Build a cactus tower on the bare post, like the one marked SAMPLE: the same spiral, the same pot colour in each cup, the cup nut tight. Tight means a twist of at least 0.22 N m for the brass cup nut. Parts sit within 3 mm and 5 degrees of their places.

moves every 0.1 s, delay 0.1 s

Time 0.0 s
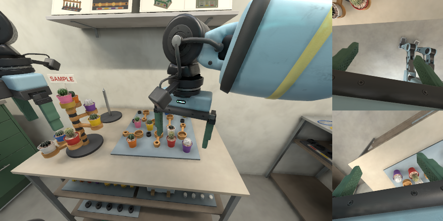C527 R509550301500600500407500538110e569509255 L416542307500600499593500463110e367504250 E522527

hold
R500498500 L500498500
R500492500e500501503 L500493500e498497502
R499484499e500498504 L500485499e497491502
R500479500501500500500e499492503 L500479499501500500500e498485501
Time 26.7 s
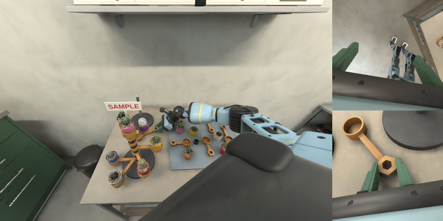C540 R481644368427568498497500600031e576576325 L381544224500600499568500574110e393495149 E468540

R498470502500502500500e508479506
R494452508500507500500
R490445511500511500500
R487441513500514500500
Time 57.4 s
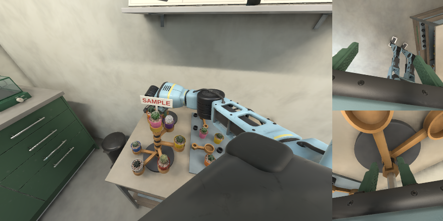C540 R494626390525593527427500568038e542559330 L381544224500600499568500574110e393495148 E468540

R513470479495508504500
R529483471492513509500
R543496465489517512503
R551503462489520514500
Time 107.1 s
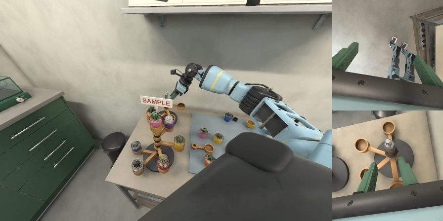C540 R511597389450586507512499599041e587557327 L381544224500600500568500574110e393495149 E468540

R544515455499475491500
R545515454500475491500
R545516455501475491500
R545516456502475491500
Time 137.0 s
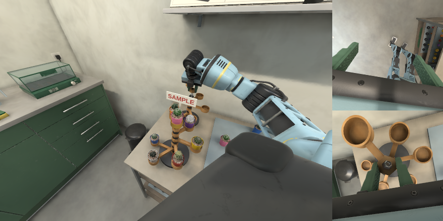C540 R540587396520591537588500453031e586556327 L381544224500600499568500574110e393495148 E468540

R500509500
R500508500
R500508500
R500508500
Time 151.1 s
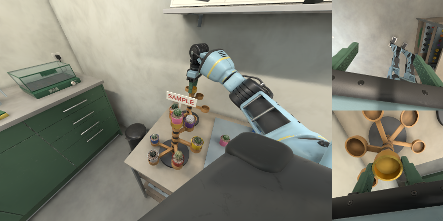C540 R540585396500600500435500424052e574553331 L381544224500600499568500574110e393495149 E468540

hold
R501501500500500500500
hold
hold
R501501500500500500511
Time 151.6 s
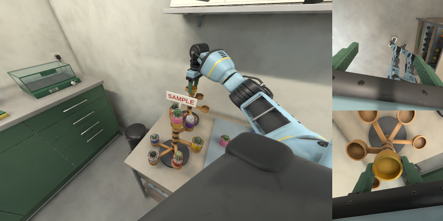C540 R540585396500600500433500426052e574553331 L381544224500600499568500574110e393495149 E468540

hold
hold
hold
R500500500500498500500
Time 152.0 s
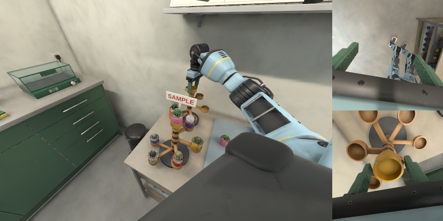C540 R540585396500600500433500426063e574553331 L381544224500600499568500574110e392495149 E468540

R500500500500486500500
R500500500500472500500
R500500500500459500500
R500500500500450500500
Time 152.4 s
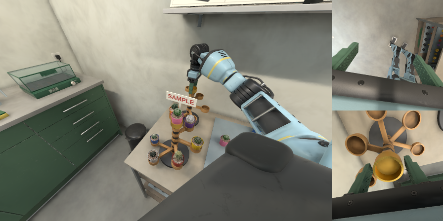C540 R540586396500600500464500407063e575552331 L381544224500600499568500574110e393495149 E468540

R499500500501446500500
R499500500501446500500
R500500500500446500500
R501500500500445500500
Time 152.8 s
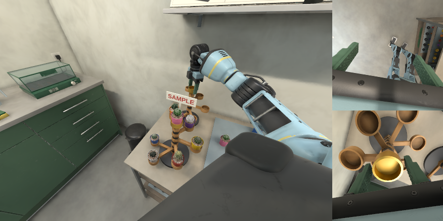C540 R540586396500600500533500405063e576551331 L381544224500600499568500574110e393495149 E468540

R501500500500445499500
R500500500500446499500
R499500500500446500500
R500500500500445500500
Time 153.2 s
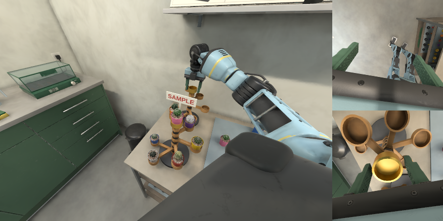C540 R540586396500600500595500468063e576550331 L381544224500600499568500574110e393495149 E468540

R500500500500445500500
R500500500500446500500
R500500500500446500500
R500500500500445500500
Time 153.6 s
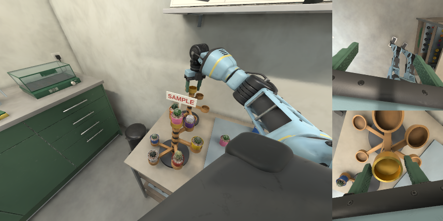C540 R540586396501600500589500546063e576549331 L381544224500600499568500574110e393495149 E468540

R500500500500445500500
R500500500500445500500
R500500501500446500500
R500500501500446500500
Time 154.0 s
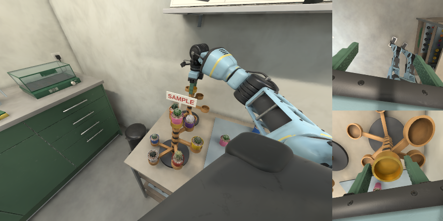C540 R540586396500600500527500596063e577548331 L381544224500600499568500574110e393495149 E468540

R500500500500445500500
R500499499500445500500
R500500500500446500500
R500500500500446500500
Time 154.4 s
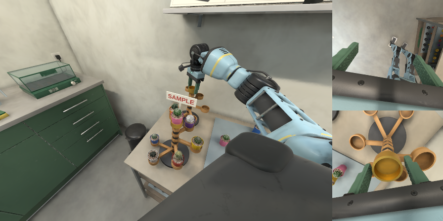C540 R540585396500600500449500586063e577547331 L381544224500600499568500574110e393495149 E468540

R500500500500446500500
R500500500500445500500
R500500500500445500500
R500500500500447500500
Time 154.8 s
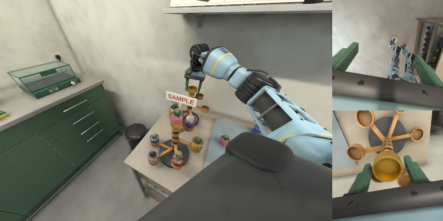C540 R540586396500600500405500532063e577546331 L381544224500600499568500574110e393495149 E468540

R500500500500454500500
R500500500500464500500
R500500500500479500500
hold
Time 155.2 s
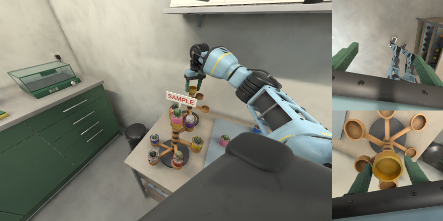C540 R540586396500600500405500470063e577546331 L381544224500600499568500574110e393495149 E468540

hold
R500500500500501500492
hold
R500500500500500500492
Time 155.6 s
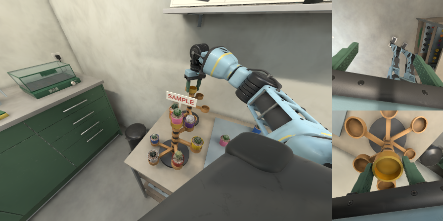C540 R540586396500600500405500470055e577546331 L381544224500600499568500574110e393495149 E468540

hold
R501500500500500500492
hold
R500500500500502500500
R500500500500514500500
R500500500500528500500
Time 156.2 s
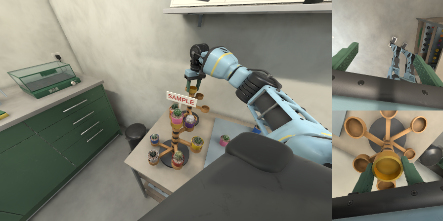C540 R540586396500600500405500470052e578546331 L381544224500600499568500574110e393495149 E468540

R500500500500541500500
R500500500500550500500
R500500500500554500500
R500500500500554500500
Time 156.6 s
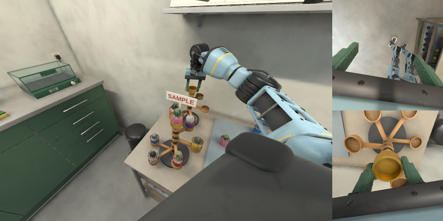C540 R540586396500600500403500526052e577546331 L381544224500600499568500574110e393495149 E468540

R500500500500555500500
R500500500500555500500
R500500500500555500500
R500500500500554500500
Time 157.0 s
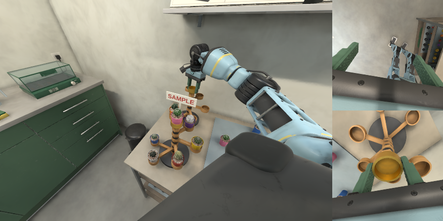C540 R540586396500600500461500592052e577547331 L381544224500600499568500574110e393495149 E468540

R500500500500554501500
R500500501500555501500
R500500501500555500500
R500500501500555500500
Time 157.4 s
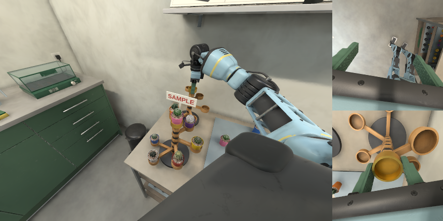C540 R540586396500600500540500592052e577548331 L381544224500600499568500574110e393495149 E468540

R500500501500555501500
R500500501500555501500
R500500501500555501500
R500499501500555501500
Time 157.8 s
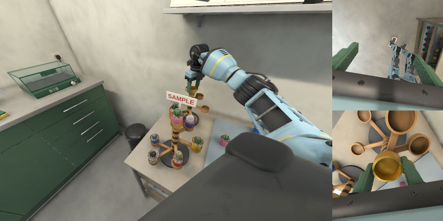C540 R540586396501600500590499544052e577549331 L381544224500600500568500574110e393495149 E468540

R500499501500555501500
R500499501500555501500
R500499501500555501500
R500499501500555501500
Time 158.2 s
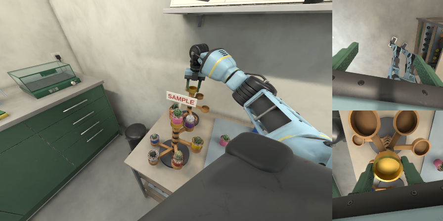C540 R540586396501600500590499456052e576550331 L381544224500600499568500574110e393495149 E468540

R501499501501554501500
R501499501501554501500
R501499501501555501500
R501499501500555500500
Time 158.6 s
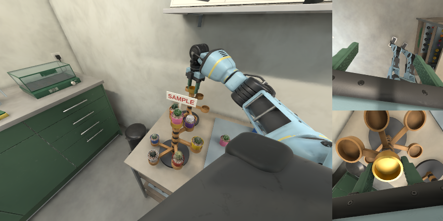C540 R540586396500600500530500405052e575552331 L381544224500600499568500574110e393495148 E468540

R501499501500555500500
R501499501500553500500
R501499501500546500500
R501499501500536500500
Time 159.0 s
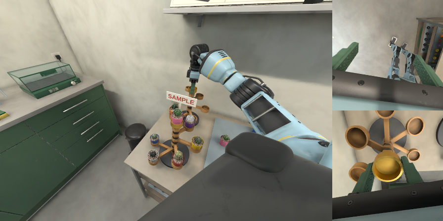C540 R540586396500600500453500412052e574553331 L381544224500600499568500574110e393495149 E468540

R501499500500521500500
hold
hold
hold
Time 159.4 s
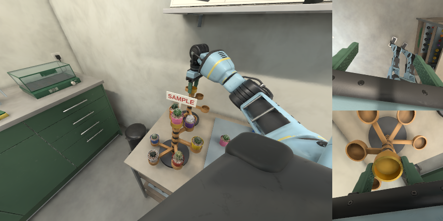C540 R540586396500600500432500426052e574553331 L381544224500600499568500574110e393495148 E468540

R501499500500500500511
hold
hold
hold
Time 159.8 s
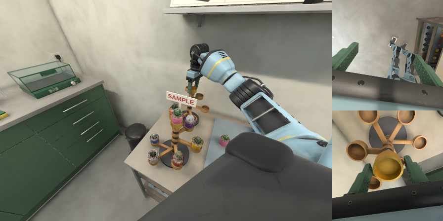C540 R540585396500600500432500427063e574553331 L381544224500600499568500574110e393495149 E468540

R499500500500492500500
R499500500500479500500
R500500500500465500500
R500500500500453500500
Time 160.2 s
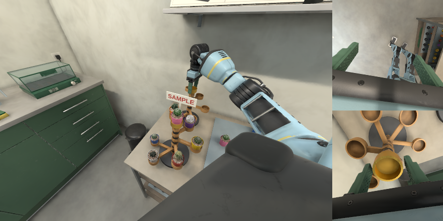C540 R540585396500600500443500418063e574553331 L381544224500600499568500574110e393495149 E468540

R500500500501447500500
R500500500501446500500
R500500501500446500500
R500500500500445500500
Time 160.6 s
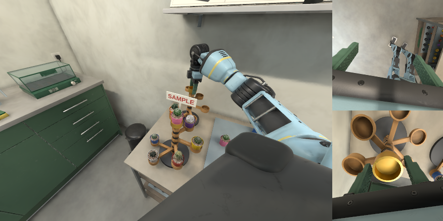C540 R540586396500600500523500403063e575551331 L381544224500600499568500574110e393495149 E468540

R500500500500445500500
R500500500500446499500
R500499500501445500500
R500500500501445500500
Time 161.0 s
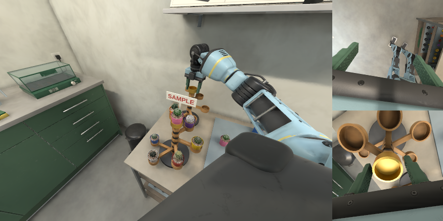C540 R540586396500600500586499450063e576550331 L381544224500600499568500574110e393495149 E468540

R501500500500446500500
R500500500500446500500
R499500500500445500500
R500500500500445499500
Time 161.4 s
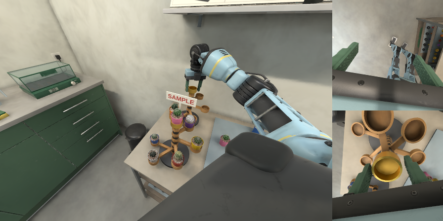C540 R540586396500600500596500528063e577549331 L381544224500600499568500574110e393495149 E468540

R500500500500446500500
R500499500500445500500
R500500500500445500500
R500500500501445500500
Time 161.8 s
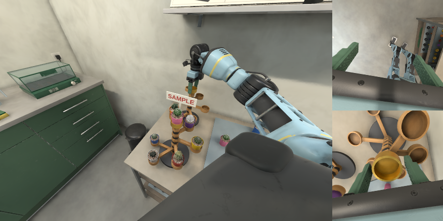C540 R540585396500600500546500589063e577548331 L381544224500600499568500574110e393495149 E468540

R500500500500446500500
R500500500500446500500
R500500500500446500500
R500500500500445500500
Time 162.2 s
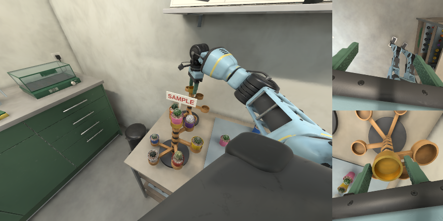C540 R540586396500600500468500595063e577547331 L381544224500600499568500574110e393495149 E468540

R500500500500445500500
R500500500500446500500
R500500500500446500500
R500500500501445499500
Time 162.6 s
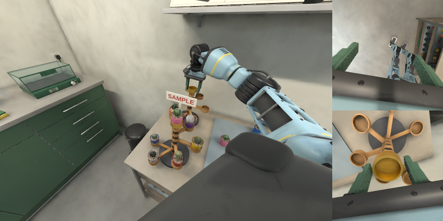C540 R540586396500600500414500551063e577547331 L381544224500600499568500574110e393495149 E468540

R500500500501450499500
R500499500500458500500
R500500501500472500500
R500500501500487500500
